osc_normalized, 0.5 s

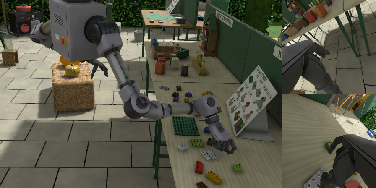R 394 -653 44, 0 -1 -100, 7 -100 1, 33, tips 15 13 112, 24 80 113, 5 43 74, -11 40 66, -27 38 59. L 344 483 25, 0 0 -100, -100 0 0, 96, tips 15 12 123, 26 -105 124, 5 -106 125, -16 -106 122, -40 -102 103. Base. Camera -558 -1415 819, 51 76 -40, 84 -54 4

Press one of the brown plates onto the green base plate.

[-0.034, -0.172, 0.002, 0.006, 0.007, -0.116, 0.31, 0.000, 0.000, 0.000, 0.000, 0.000, 0.000, 0.000, 0.000, 0.000, 0.000, 0.000, 0.000, 0.000, 0.000, 0.000, 0.000, 0.000, 0.000, 0.000, 0.000, 0.000, -1.00, 0.000, 0.000, 0.000, 0.000, 0.000, 0.000, 0.000, 0.000, 0.000, 0.000, 0.000, 0.000, 0.000, 0.000, 0.000, 0.000, 0.000, 0.000]
